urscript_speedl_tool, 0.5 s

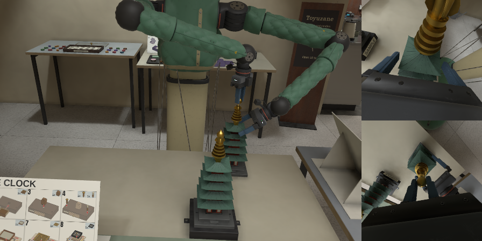R 282 510 1274, -1 100 0, 66 1 75, 24. L 301 654 1275, -81 58 4, 5 0 100, 110. Base. Camera 889, 1 44 90, 100 -3 0

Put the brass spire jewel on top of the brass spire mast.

speedl(in_tool([0.004, -0.001, -0.001, 0.00, 0.00, 0.00]), a=5) # right
rq_move(212) # right
speedl(in_tool([0.002, 0.000, 0.001, 0.00, 0.00, 0.00]), a=5) # left
rq_move(1) # left
set_base([0.000, 0.000, 0.000])
